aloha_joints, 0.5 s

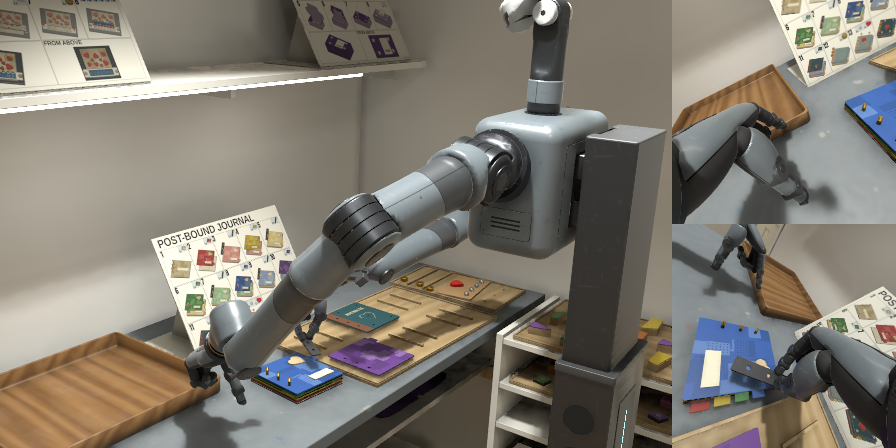R joints 41 19 -76 90 17 -50 45, 490 143 81, 3 3 -100, 70 71 5, 0, tips 17 37 123, 24 55 125, 6 45 63, -13 42 57. L joints 12 83 -61 86 -21 11 118, 482 423 61, -3 -25 -97, -100 4 1, 64, tips 17 9 123, 28 -100 125, 6 -44 75, -13 -40 66. Torso joints 778. Base. Camera -516 1480 806, 55 -79 -27, -82 -58 3
[0.213, 1.455, -1.063, 1.492, -0.370, 0.186, 2.068, 0.67, 0.017, 0.009, 0.123, 0.028, -0.100, 0.125, 0.006, -0.044, 0.075, -0.013, -0.040, 0.066, 0.715, 0.327, -1.324, 1.573, 0.291, -0.869, 0.779, 0.00, 0.017, 0.037, 0.123, 0.024, 0.055, 0.125, 0.006, 0.045, 0.063, -0.013, 0.042, 0.057, 0.778, 0.000, 0.000, 0.000]

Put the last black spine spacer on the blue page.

[0.212, 1.455, -1.062, 1.493, -0.370, 0.186, 2.067, 0.67, 0.017, 0.009, 0.123, 0.029, -0.102, 0.125, 0.006, -0.044, 0.075, -0.013, -0.040, 0.066, 0.943, 0.073, -1.415, 1.239, 0.692, -0.664, 0.393, 0.01, 0.018, 0.048, 0.120, 0.023, 0.043, 0.120, 0.006, 0.045, 0.063, -0.013, 0.041, 0.058, 0.778, 0.000, 0.000, 0.000]
